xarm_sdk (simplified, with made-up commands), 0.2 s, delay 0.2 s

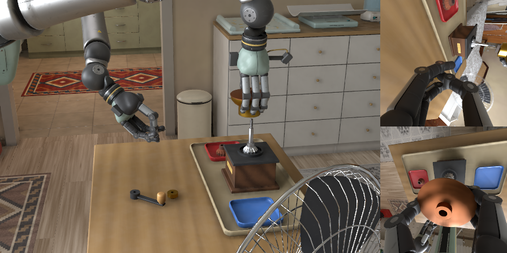R 654 -336 237, 5 17 -98, -29 -94 -18, 79, tips 0 -52 145, 23 38 145, 0 45 146, -23 35 145. L 465 -168 117, 51 -61 -61, 39 -47 79, 0, tips 0 -5 137, 23 12 138, 0 -11 149, -23 12 138. Base. Camera -12 -1372 663, 40 83 -38, 90 -44 -1
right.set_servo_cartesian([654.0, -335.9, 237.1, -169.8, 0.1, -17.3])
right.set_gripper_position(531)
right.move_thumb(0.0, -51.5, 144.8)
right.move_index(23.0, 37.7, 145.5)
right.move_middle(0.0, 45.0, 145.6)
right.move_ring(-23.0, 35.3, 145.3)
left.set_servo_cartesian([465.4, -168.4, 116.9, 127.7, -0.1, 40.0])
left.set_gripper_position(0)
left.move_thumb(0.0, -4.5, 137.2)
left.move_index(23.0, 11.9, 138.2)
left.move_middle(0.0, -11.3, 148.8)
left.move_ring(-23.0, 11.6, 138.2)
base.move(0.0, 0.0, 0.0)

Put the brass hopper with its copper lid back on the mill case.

right.set_servo_cartesian([666.8, -330.1, 238.9, -169.8, -0.2, -17.4])
right.set_gripper_position(431)
right.move_thumb(0.0, -14.8, 138.8)
right.move_index(23.0, 21.3, 144.1)
right.move_middle(0.0, 28.0, 145.5)
right.move_ring(-23.0, 19.8, 143.3)
left.set_servo_cartesian([464.4, -168.9, 117.2, 127.6, -0.2, 39.9])
left.move_thumb(0.0, 6.1, 141.1)
left.move_index(23.0, -2.5, 145.8)
left.move_middle(0.0, -5.9, 147.8)
left.move_ring(-23.0, -2.1, 145.8)
base.move(-0.1, 0.1, 0.0)
